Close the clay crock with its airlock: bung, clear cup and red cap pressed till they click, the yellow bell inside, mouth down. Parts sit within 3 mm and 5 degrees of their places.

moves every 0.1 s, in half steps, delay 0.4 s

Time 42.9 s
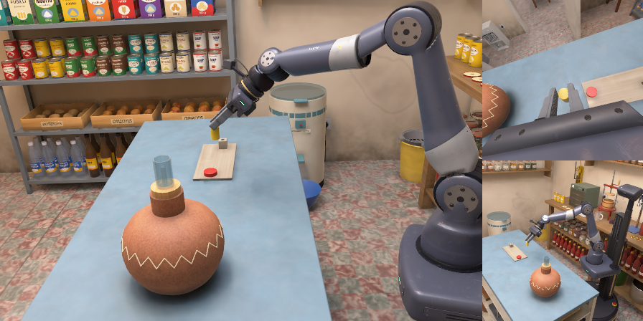C526 R475604523427568502502500600022e586538480

R491452406499480501500
R491452406499480501500
R492454404500480500500
R492456404500480500500
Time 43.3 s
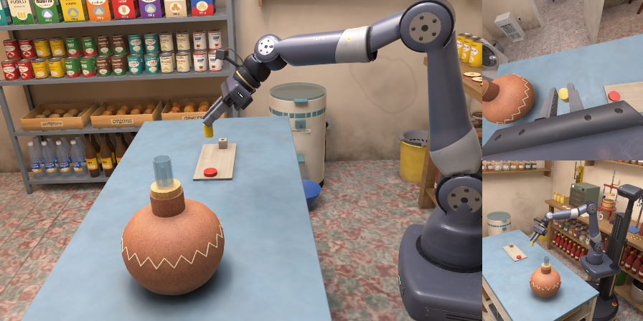C526 R472593502428569491488500599022e590535473

R491456403499480501500
R491460403499480501500
R491466403500480500500
R491472403499480499500
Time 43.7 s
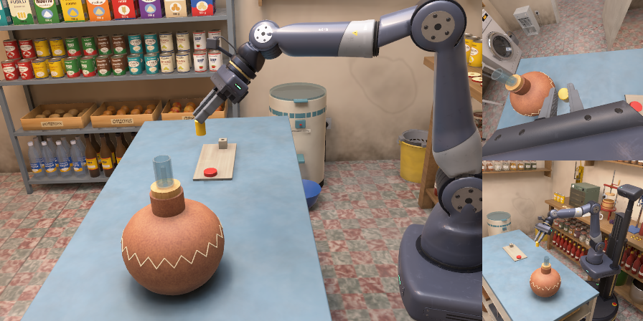C526 R470583481430568480473500596022e592534468

R493478413497482500500
R495486431499484501500
R498494455500490500500
R499496472500494500500
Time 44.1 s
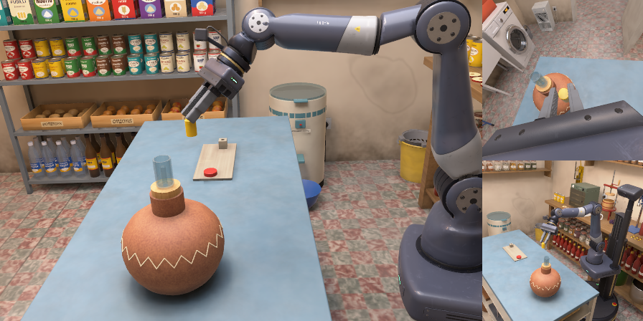C526 R468575462433568472461500592022e591534464

R501498487
R501498499
hold
hold
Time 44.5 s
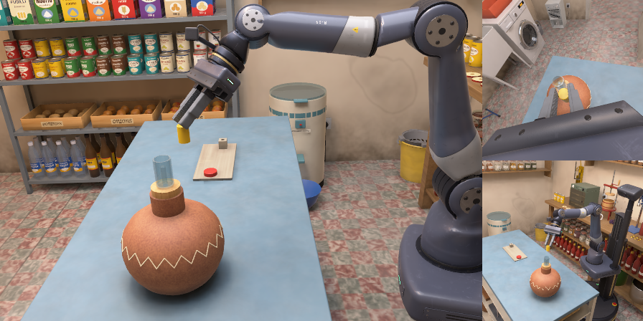C526 R466572445437568464450500587022e589534462

hold
hold
R503500503
R503500506
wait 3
R494498492
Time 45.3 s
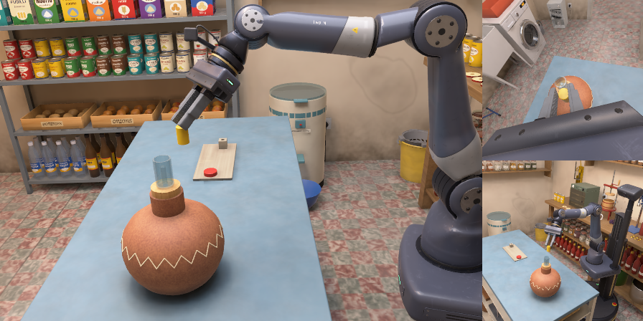C526 R466572444437568463450500586022e588535461

R485498481
R476500473
R470502470
R470504473499500501500
R475508477
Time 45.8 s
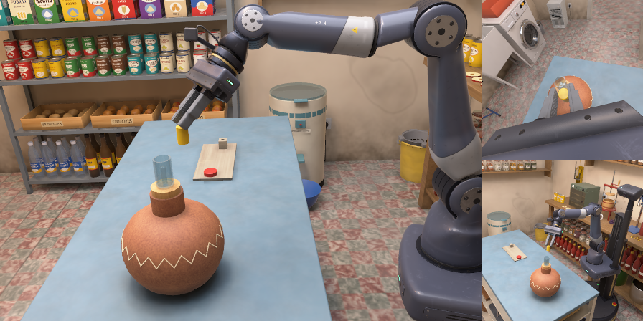C526 R466572444437568463450500586022e588535461

R484510485
R490512493
R497514497
R500518500
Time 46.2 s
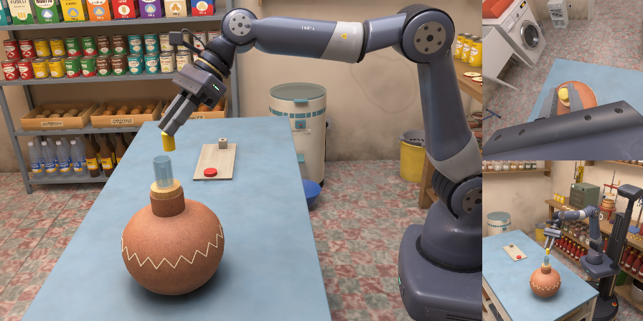C526 R459573438437568463450500586022e581537460

R501520501
R501520501
R504520501
R501518501
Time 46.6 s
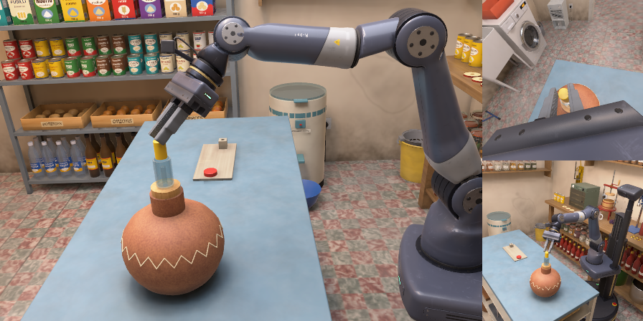C526 R456576436437568463450500586022e579538459

R501512501
R501508501500500500510
hold
hold
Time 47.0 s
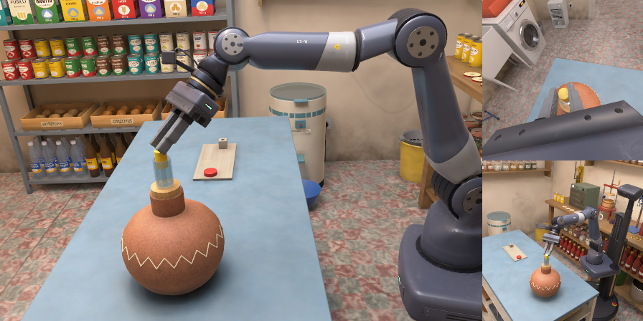C526 R456581436437568463450500586022e579538459

hold
hold
hold
R503488503500500500530
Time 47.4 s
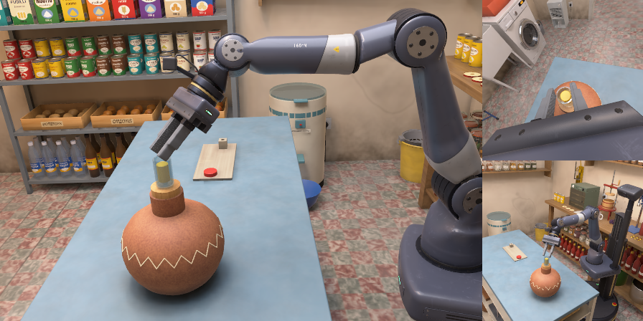C526 R456583436437568463450500586032e579538459

R503476503
R505464513500502500500
R506460527500504500500
R508474548500508500500
R509500568500512500500
R510526582500514500500
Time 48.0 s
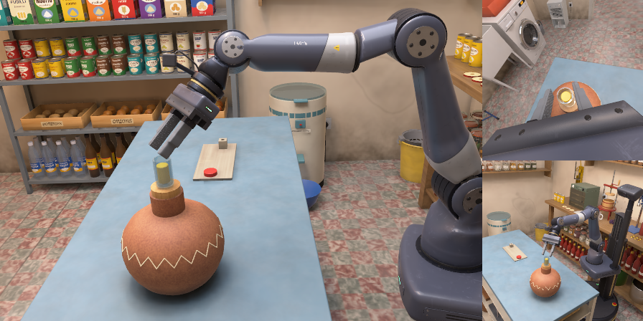C526 R456581436437568463450500586044e579538459

R512544591500516500500
R513556593500518500500
R513560593500518500500
R512562591500516500500
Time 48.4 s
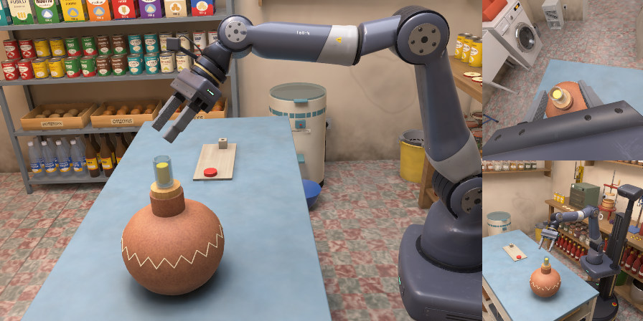C526 R457576443435568466454500589062e581537461

R510562590503516500500
R512562591503518500500
R513562593500518500500
R513562590500516500500
